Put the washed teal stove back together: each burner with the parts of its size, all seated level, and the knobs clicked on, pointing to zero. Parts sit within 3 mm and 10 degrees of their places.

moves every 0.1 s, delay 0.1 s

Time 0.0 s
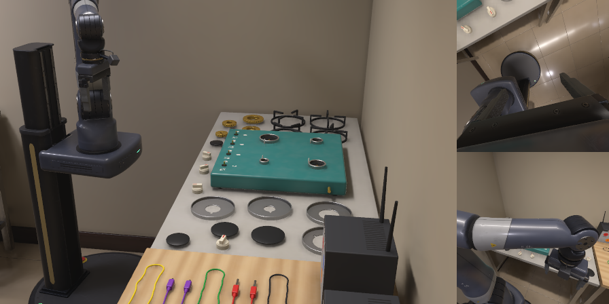C523 R400625641500600501472501404110e377553720

hold
B504501502
B516503507
B531505514
B544507521
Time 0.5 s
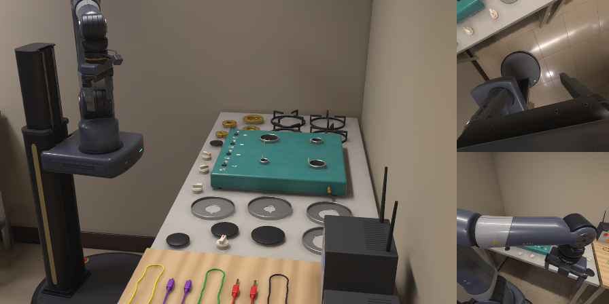C523 R405625641500600500473501404110e380553720

B552509525
B556510526
B553509525
B545508522
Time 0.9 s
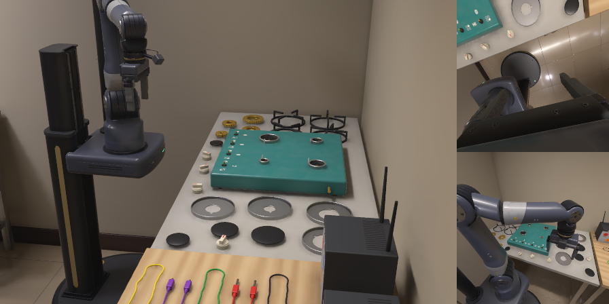C523 R435625641500600501481501402110e401553719

B535506517
B520503510
hold
hold
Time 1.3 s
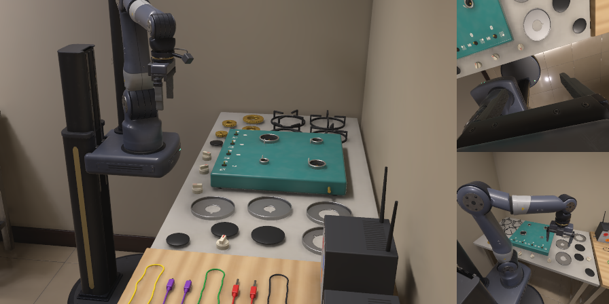C523 R451625643499600501485500401110e417553719

hold
hold
hold
hold
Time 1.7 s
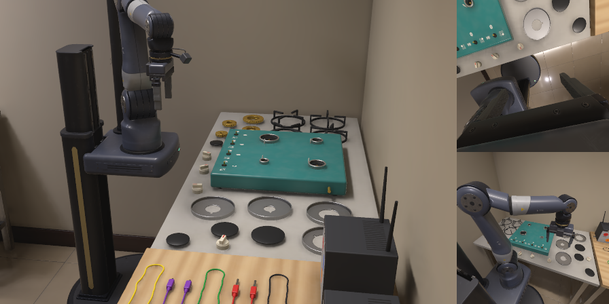C523 R450625643500600501485501401110e416553719

hold
R504507496500500500460
R508516490500500500460
R513527484500500500460
R517535479500500500460
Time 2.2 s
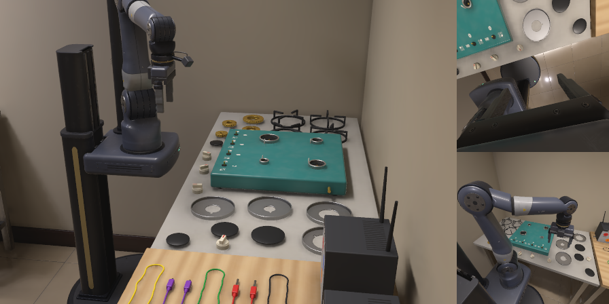C523 R452628641500600501485501401095e418553716

R519539477500500500460
R520540476500500500460
R520540476500500500460
R520541476499500499460
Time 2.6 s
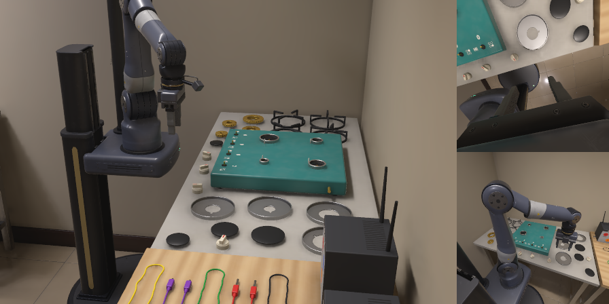C523 R460645632499600501485501401059e425553701

R520540476499500499466
R520540477
R520540476
R520540476
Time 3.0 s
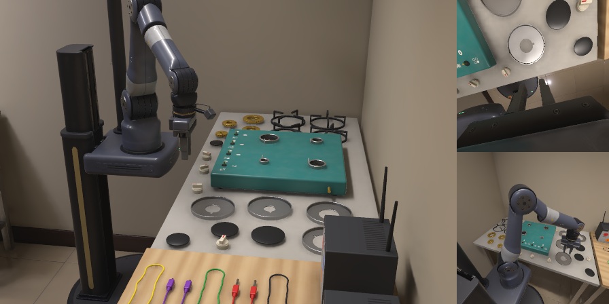C523 R468663622500600501485501401023e435558684

R520539477
R520540477
R519539477
R518537478
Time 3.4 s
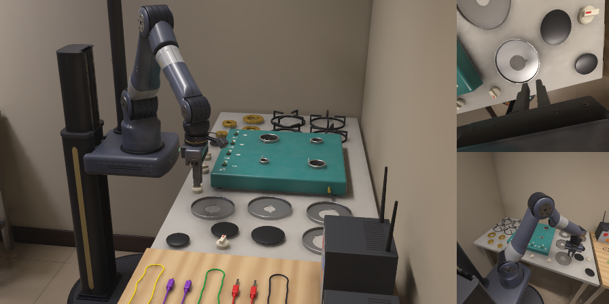C523 R477681611500600501485501401016e445568667

R514529483
R510519489
R505509495
hold
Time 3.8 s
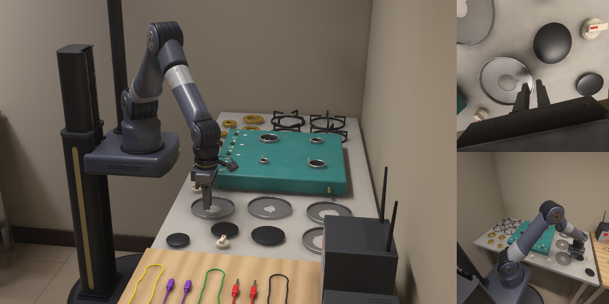C523 R483694604500600501485501401016e452578657

hold
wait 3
R499499501
R499498501
hold
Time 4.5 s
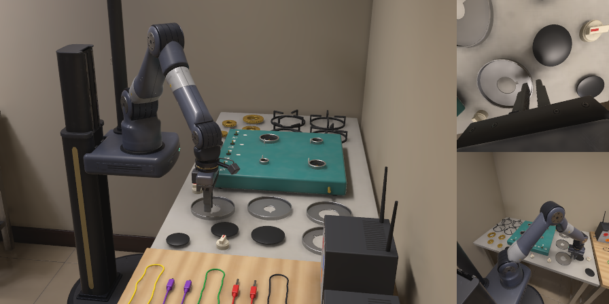C523 R484695603500600501485501401016e452578657

hold
hold
R501511502
R502521503
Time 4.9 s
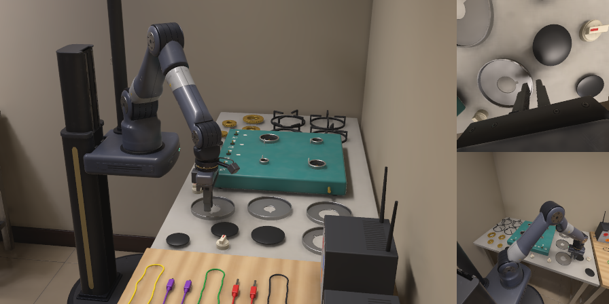C523 R484695603500600500485500401016e452578657

R501521503
R500514502
R499508501
R500504500
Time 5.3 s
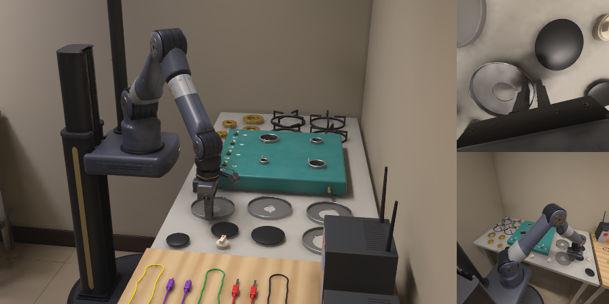C523 R484703604500600501485501401016e454582654

R500501500
hold
R499500501500500500484
hold
hold
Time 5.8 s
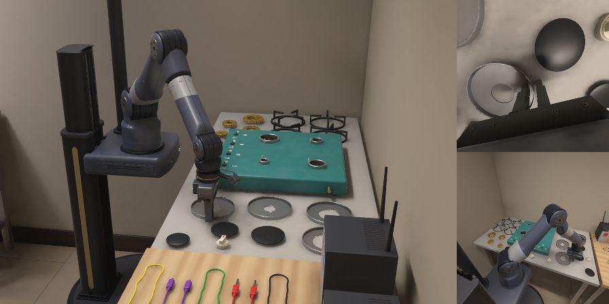C523 R484703604500600501485501401015e455582653

hold
hold
hold
R501489502
